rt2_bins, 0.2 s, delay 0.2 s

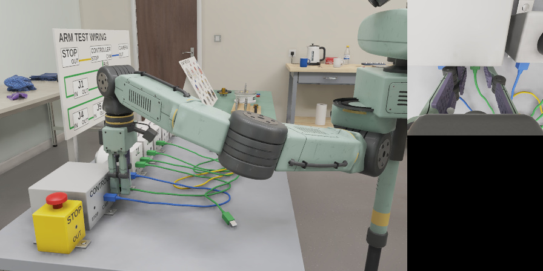R 769 71 53, 1 0 -100, 0 -100 0, 30. Base. Camera 461 804 398, 15 -95 -28, -99 -15 0

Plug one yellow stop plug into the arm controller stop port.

0 111 124 144 128 128 125 191 128 128 128
